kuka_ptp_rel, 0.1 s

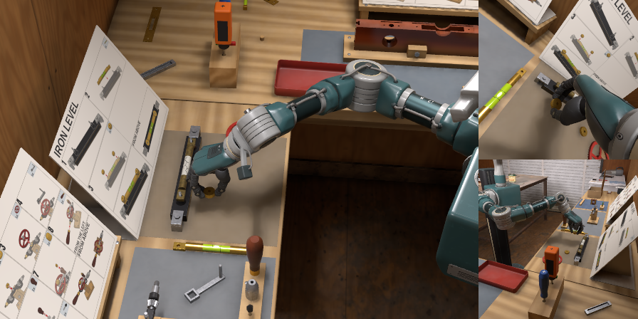R joints 88 14 -77 84 58 -77 49, 621 109 66, 1 0 -100, 94 35 1, 20, tips 14 31 124, 24 65 125, 7 67 125, -10 43 56, -22 42 51. Torso joints 562. Base. Camera 29 1102 1426, 31 -60 -74, -89 -45 -1

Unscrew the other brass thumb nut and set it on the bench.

PTP_REL {A1 -1.21, A2 0.14, A3 -0.54, A4 0.40, A5 -1.19, A6 0.76, A7 0.55}
GRIP(4.8)
